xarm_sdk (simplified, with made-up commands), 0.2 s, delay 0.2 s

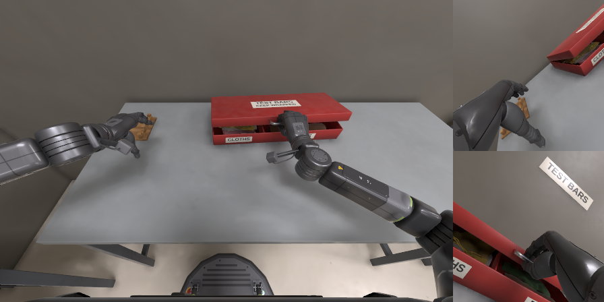R 559 -197 985, 76 5 -64, 64 5 76, 0, tips 15 39 124, 20 55 125, 4 55 125, -13 57 123, -28 54 110. L 467 271 1002, 33 -6 -94, -93 17 -34, 96, tips 15 12 123, 21 -106 124, 4 -106 126, -13 -107 122, -28 -102 103. Base. Head 0 49. Camera 85 1 1398, 64 0 -77, 0 -100 0
right.set_servo_cartesian([558.9, -196.7, 984.5, 130.1, 0.1, 94.1])
right.set_gripper_position(4)
right.move_thumb(15.1, 39.3, 123.7)
right.move_index(20.5, 54.5, 125.0)
right.move_middle(3.7, 54.9, 125.2)
right.move_ring(-12.6, 56.6, 122.6)
right.move_little(-28.0, 53.8, 109.6)
left.set_servo_cartesian([467.3, 271.3, 1001.9, -160.2, -0.3, -100.2])
left.set_gripper_position(850)
left.move_thumb(14.8, 12.3, 122.9)
left.move_index(21.5, -106.3, 124.0)
left.move_middle(3.6, -105.7, 125.6)
left.move_ring(-13.0, -106.7, 121.7)
left.move_little(-27.8, -102.1, 103.5)
base.move(0.0, 0.0, 0.0)
head.move(0.0, 48.6)

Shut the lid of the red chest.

right.set_servo_cartesian([550.1, -196.5, 954.0, 130.3, 0.1, 94.1])
right.set_gripper_position(0)
right.move_thumb(16.4, 52.1, 119.0)
right.move_index(20.8, 49.2, 123.3)
right.move_middle(3.9, 51.4, 123.6)
right.move_ring(-12.6, 53.3, 121.2)
right.move_little(-27.8, 54.3, 109.4)
left.set_servo_cartesian([467.0, 271.1, 1002.2, -160.2, -0.3, -100.2])
left.move_thumb(14.8, 12.5, 123.2)
left.move_index(21.4, -106.3, 124.1)
left.move_middle(3.7, -105.9, 125.6)
left.move_ring(-13.0, -106.7, 121.8)
left.move_little(-28.5, -104.9, 101.7)
